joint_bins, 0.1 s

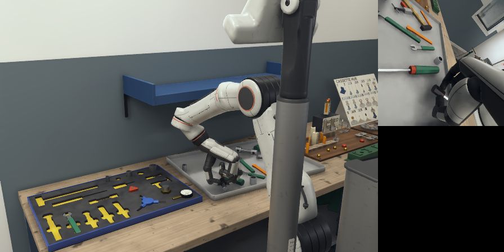R joints -7 20 97 -65 111 88, 525 -57 842, -15 3 -99, -40 -92 3, 6, tips 24 46 154, 25 84 156, 9 63 90, -14 59 80, -31 59 73. Torso joints 344. Base. Camera -508 545 1436, 87 -39 -29, -41 -91 -1

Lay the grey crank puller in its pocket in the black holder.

127 128 127 126 129 126 0 128 128 128 128 128 128 128 128 128 128 128 128 128 128 128 128 128 128 128
